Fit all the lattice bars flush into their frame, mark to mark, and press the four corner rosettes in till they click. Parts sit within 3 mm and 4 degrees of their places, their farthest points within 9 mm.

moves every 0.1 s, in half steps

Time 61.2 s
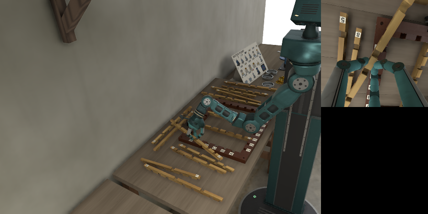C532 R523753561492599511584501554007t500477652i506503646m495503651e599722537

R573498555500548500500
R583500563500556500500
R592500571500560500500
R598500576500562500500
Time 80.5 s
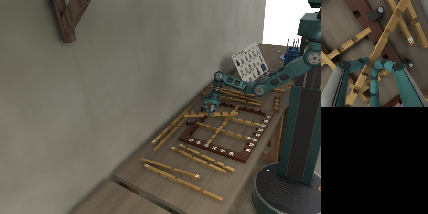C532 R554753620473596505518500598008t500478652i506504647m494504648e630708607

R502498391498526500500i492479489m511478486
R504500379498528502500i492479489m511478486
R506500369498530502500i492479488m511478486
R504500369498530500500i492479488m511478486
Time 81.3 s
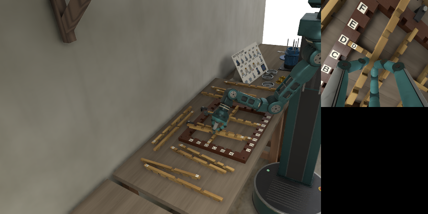C532 R555754573475596513552502585008t500478652i506504648m494504648e640723579

R500526445498512500500i492479488m511478486
R501528470500508500500i492479488m511478486
Ri492479489m511478486
Ri492479489m511478486
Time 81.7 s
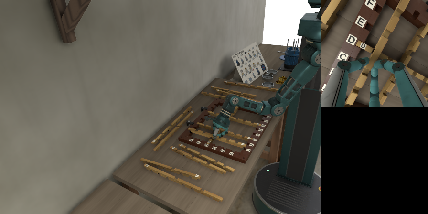C532 R556758565476596514558502581008t500478652i506504648m494504648e642724575

Ri492479488m511478486
Ri492479488m511478486
R500500500i492479488m511478486
Ri492479489m511478486
Ri492479489m511478486
Ri492479488m511478486
R500502500i492479488m511478486
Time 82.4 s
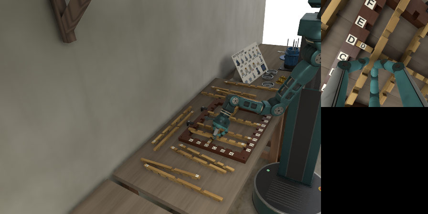C532 R556758566476596514558502581008t500478652i506504647m494504648e642724575

R502506498502500498500i492479488m511478486
R502512498i492479488m511478486
R500516498i492479489m511478486
R500520498500502500500i492479489m511478486
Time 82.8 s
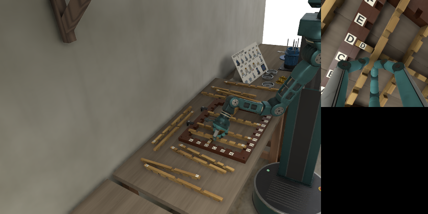C532 R556761565477596515558501581008t500478652i507504648m494504648e642724575

R500520498i492479488m511478486
R502522500i492479488m511478486
R502524500i492479488m511478486
R502522500i492479489m511478486
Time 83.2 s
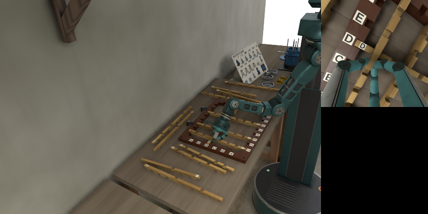C532 R556764565477596515559501581008t500478652i507504647m494504648e643724575

R502516500i492479489m511478486
Ri492479489m511478486
Ri492479489m511478486
Ri492479489m511478486
Ri492479489m511478486
Ri492479489m511478486
R502506500i492479489m511478486
R502510500i492479489m511478486
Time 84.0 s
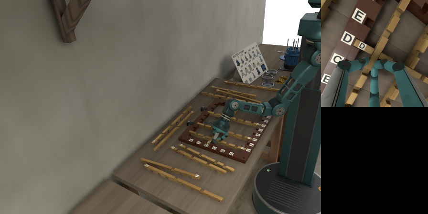C532 R556765565477596515559501581008t500478652i507504647m494504648e644725575

R502514500i492479489m511478486
R500516500i492479489m511478486
R502516500i492479489m511478486
Ri492479489m511478487
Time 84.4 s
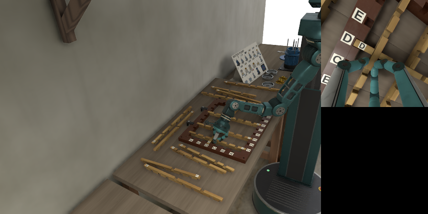C532 R556766565476596515559502581008t500478652i507504647m494504648e644725575

R500512500t500525486i495488494m507488493
R500506500t500503499i499499500m501499500
R502500500t500499500i501500500m499500500
hold
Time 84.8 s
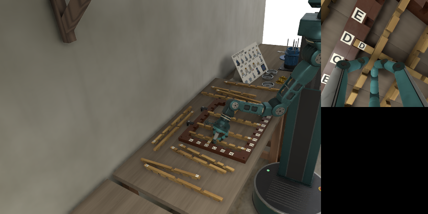C532 R556765565477596515559501581012t500475653i507504648m493504648e644725575

R502500500
R502496500
R502488502
R500472502t500503499
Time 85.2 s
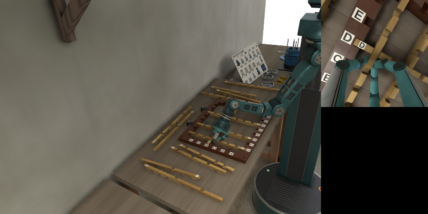C532 R556765565477596515559501581013t500474653i508505648m492505648e644725575

R503458509t500498499i505503501m495503501
R507446519i510506503m489506503
R516450543500500498500t500497500i512507504m488507503
R527466575498500498500t500501500i509505503m491505503
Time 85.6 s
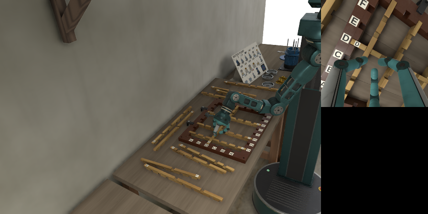C532 R558754571477596515558501581029t500472652i518510651m482510651e642724576

R538484599499500496500i506503502m494503502
R544494612499500496500
R545498614499500496500i502501501
R545502616497500495500
